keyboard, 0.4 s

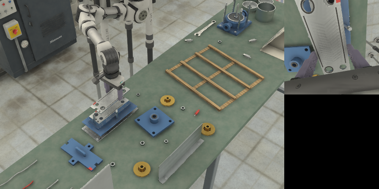R -158 1132 1139, 0 100 0, -77 0 64, 69. Base. Camera 1280, -2 71 71, 100 2 0

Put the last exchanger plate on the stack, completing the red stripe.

> a10 f13 s6 e1 x10
